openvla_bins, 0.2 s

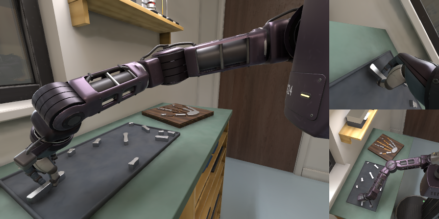R -256 157 340, 6 91 42, -98 -3 20, 9, tips 13 23 104, 13 54 106, 6 36 62, -8 34 55, -18 33 50. Base. Camera 260, -2 -96 -26

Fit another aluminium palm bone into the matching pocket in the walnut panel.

128 129 128 128 128 128 14 128 128 128 129 126 128 128 128 128 128 128 128 128 128 128 128 128 128
